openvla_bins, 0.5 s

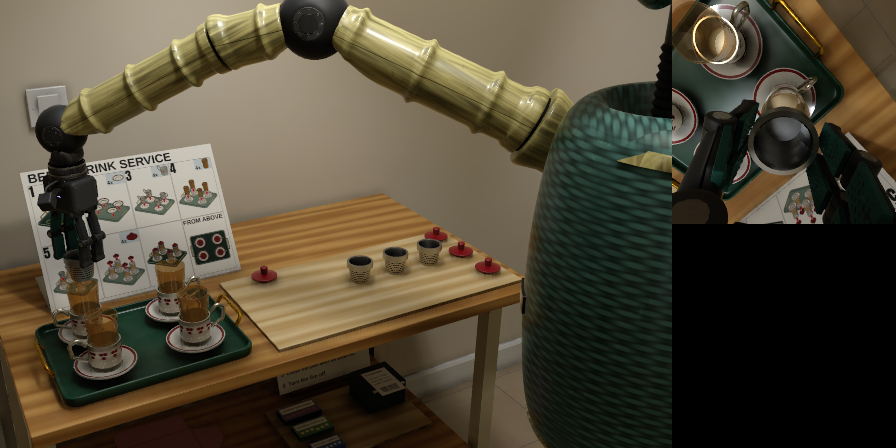R -474 50 1441, -1 92 40, -85 -21 48, 56. Base. Camera 809, 0 -92 -39

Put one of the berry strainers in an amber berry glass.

126 158 140 128 128 128 114 128 128 128
